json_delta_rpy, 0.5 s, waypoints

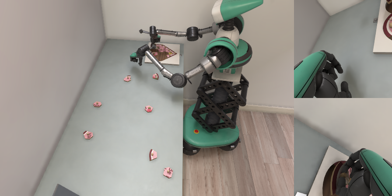R 628 -155 864, 1 -2 -100, 13 -99 2, 1, tips 18 34 106, 19 57 108, 7 44 66, -10 42 59, -22 41 54. L 634 169 883, 1 -1 -100, -84 55 -2, 10, tips 17 -29 106, 17 -65 108, 7 -43 74, -10 -41 65, -21 -39 59. Base. Camera 22 1481 1942, 27 -66 -70, -92 -38 0

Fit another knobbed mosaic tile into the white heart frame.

{"right": {"position": {"x": -0.3, "y": 1.7, "z": -1.6}, "rotation": {"roll": 0.2, "pitch": 0.2, "yaw": -0.4}, "grip": 0.00, "thumb": {"thumb_x": -0.2, "thumb_y": 2.7, "thumb_z": -1.2}, "index": {"index_x": 0.4, "index_y": -2.9, "index_z": -1.3}, "middle": {"middle_x": 0.0, "middle_y": 0.0, "middle_z": 0.5}, "ring": {"ring_x": -0.1, "ring_y": -0.8, "ring_z": 0.7}, "little": {"little_x": 0.2, "little_y": 0.0, "little_z": 0.0}}, "left": {"position": {"x": 7.4, "y": 54.4, "z": 3.0}, "rotation": {"roll": 0.0, "pitch": 0.5, "yaw": 9.4}, "thumb": {"thumb_x": 0.0, "thumb_y": 0.1, "thumb_z": 0.4}, "index": {"index_x": 0.0, "index_y": 0.1, "index_z": -0.1}, "middle": {"middle_x": 0.0, "middle_y": -0.1, "middle_z": -0.1}, "ring": {"ring_x": 0.0, "ring_y": 0.8, "ring_z": 0.6}, "little": {"little_x": 0.0, "little_y": -0.4, "little_z": -0.3}}, "base": {"forward": 0.0, "left": 0.2, "turn_left": 0.0}}
